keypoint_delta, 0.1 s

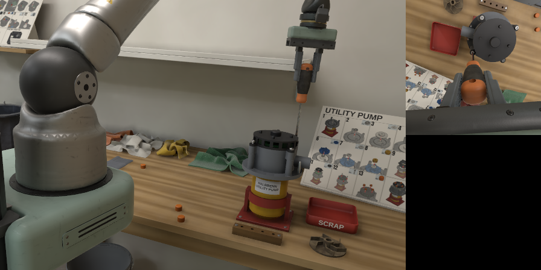R 267 60 893, -1 100 1, -100 -1 2, 31. Base. Camera 448, 2 25 97, 100 -7 0

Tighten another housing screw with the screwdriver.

R499502501485500479515500519 B500500500
